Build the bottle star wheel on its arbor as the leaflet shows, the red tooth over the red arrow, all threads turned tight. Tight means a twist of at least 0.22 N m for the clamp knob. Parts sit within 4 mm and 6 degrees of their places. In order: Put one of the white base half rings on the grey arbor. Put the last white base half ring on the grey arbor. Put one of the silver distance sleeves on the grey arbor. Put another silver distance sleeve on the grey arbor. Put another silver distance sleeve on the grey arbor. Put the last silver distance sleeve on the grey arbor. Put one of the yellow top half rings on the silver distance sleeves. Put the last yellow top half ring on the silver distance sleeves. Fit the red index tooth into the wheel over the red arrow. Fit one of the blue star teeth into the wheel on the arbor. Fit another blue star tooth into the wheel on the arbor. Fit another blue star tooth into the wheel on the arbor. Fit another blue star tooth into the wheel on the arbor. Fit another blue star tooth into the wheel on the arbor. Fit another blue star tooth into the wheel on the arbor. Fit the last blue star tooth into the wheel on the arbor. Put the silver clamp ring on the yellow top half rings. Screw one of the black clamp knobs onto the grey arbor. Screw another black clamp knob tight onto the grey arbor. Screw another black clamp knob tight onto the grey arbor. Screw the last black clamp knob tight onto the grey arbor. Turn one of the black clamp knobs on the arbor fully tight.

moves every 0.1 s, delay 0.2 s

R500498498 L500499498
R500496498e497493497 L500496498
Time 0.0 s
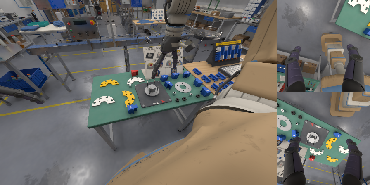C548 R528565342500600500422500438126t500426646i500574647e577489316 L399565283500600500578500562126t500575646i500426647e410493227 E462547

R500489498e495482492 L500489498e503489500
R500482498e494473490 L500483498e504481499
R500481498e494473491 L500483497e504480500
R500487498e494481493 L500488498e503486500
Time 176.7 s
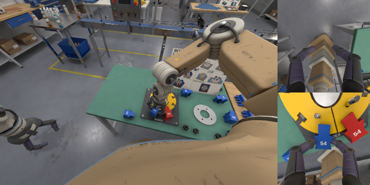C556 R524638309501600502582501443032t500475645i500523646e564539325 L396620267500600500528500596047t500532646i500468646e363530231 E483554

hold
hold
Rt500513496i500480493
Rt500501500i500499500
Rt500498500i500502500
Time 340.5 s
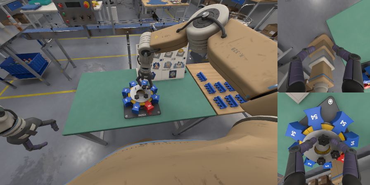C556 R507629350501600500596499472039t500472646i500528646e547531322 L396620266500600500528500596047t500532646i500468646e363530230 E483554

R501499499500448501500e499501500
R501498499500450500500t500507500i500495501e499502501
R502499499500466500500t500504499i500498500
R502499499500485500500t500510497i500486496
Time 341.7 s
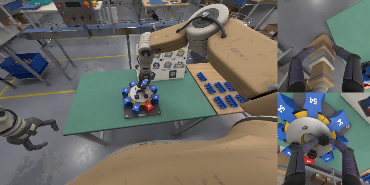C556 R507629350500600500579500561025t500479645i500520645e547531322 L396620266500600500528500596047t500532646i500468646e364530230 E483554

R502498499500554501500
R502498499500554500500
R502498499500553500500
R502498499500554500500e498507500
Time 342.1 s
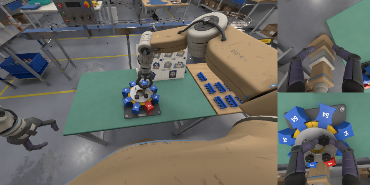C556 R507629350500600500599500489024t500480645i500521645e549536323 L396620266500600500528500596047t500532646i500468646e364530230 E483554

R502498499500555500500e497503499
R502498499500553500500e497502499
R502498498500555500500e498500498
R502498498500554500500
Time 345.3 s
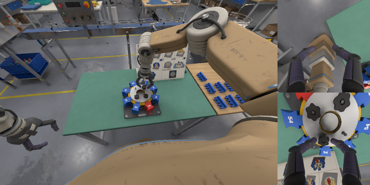C556 R507629350500600500400500510038t500472646i500527646e547533322 L396620266500600500528500596047t500532646i500468646e364530230 E483554

R502499499500448500500e498502500
R501499499500448500500e499505501
R501499499500447500500
R501499499500448500500e499501501
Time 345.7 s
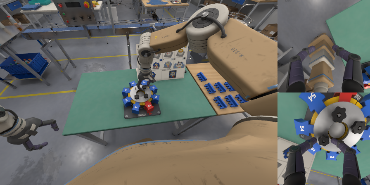C556 R507629350500600500423500437040t500472646i500528647e547531322 L396620266500600500528500596047t500532646i500468646e364530230 E483554

R502499498500448500500e500503501
R502499499500447500500e498502500
R501499499500448500500e497501500
R501499499500448500500e499502501
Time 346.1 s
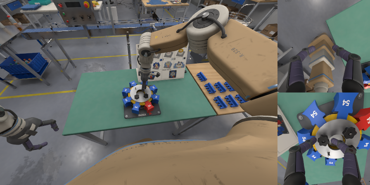C556 R507629350500600500490500400040t500472646i500528647e547532322 L396620266500600500528500596047t500532646i500468646e364530230 E483554

R502498499500448500500e500502501
R502498499500447500500
R501499499500447500500e497500500
R501499498500447500500e498502500
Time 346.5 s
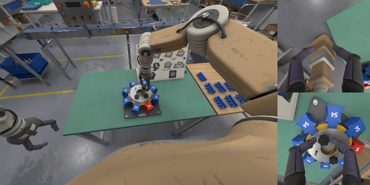C556 R507629350500600500563500422040t500472646i500528647e547532322 L396620266500600500528500596047t500532646i500468646e364530230 E483554

R502499499500448500500e500503501
R502499499500449501500e500503500
R502499499500448501500e498501499
R502499499500447500500e498501500
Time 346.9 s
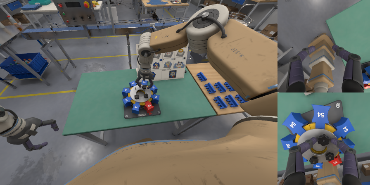C556 R507629350500600500599500489040t500472646i500528647e547532322 L396620266500600500528500596047t500532646i500468646e364530230 E483554

R501498499500450500500t500506500i500493500e499503501
R501498499500466500500t500504499i500494498
R502499499500484500500t500515495i500478492
Rt500505500i500495500
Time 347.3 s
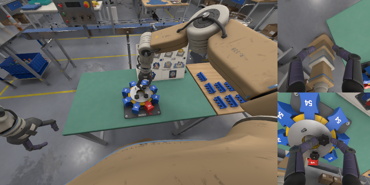C556 R507629350500600500579500562032t500476646i500524647e547532322 L396620266500600500528500596047t500532646i500468646e364530230 E483554

Rt500507499i500490498
Rt500519493i500472489
Rt500531484i500456474
R501499499500504500500t500532482i500455471
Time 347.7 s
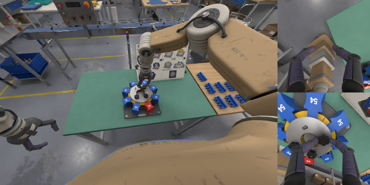C556 R507629350500600500576500565027t500478646i500522646e547531322 L396620266500600500528500596047t500532646i500468646e364530230 E483554

R501499499500522500500t500534482i500454470
R501499499500542500500
R502498499500552500500t500532483
R502498499501553500500
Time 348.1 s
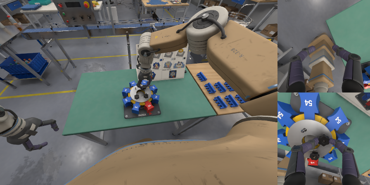C556 R507629350500600500589500546025t500480645i500521646e547532322 L396620266500600500528500596047t500532646i500468646e364530230 E483554

R502499499501554500500
R502499499500554501500
R502498499500554501500e500506501
R502498499500555500500e497503499
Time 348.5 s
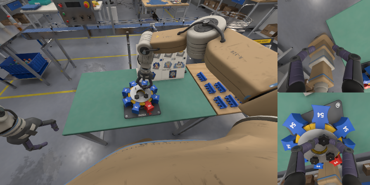C556 R507629350500600500595500469025t500479645i500521646e549537323 L396620266500600500528500596047t500532646i500468646e364530230 E483554

R501498499500554500500e495500500
R502499499500553500500e496499499
R502498499500554500500
R502498498500555500500e498503499
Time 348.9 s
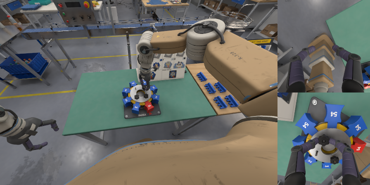C556 R507629350500600500543500410025t500479645i500521646e549539323 L396620266500600500528500596047t500532646i500468646e364529230 E483554

R502499498500554500500e497500499
R502499498500553500500e496497499
R502498498500553500500
R502498498500554500500e497502500
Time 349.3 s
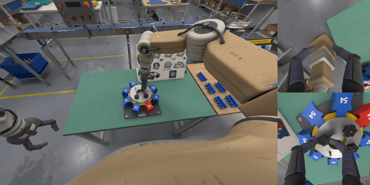C556 R507629350500600500464500407024t500479645i500521646e549539323 L396620266500600500528500596047t500532646i500468646e364529230 E483554

R502499498500555500500e497501499
R501498498500554500500e496500499
R501498498500554500500e496501499
R502499498500554500500e497500499
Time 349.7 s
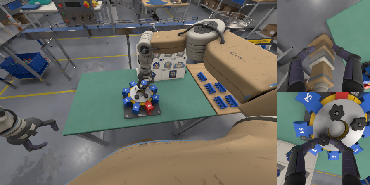C556 R507629350500600500408500462025t500479645i500521646e549539323 L396620266500600500528500596047t500532646i500468646e364530230 E483554

R502498498500555500500e497500500
R502498499500553500500e497502500
R501499499500554500500e497501498
R501498498500555500500e497500500 Le500500502
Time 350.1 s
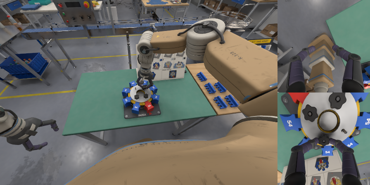C556 R507629350500600500408500540025t500479645i500521646e549539323 L396620266500600500528500596047t500532646i500468646e364530230 E483554

R501498498500554500500
R501499499500551500500t500525488i500463480e497505499
R502498498500531500500t500509497i500486496
Rt500499500i500501500
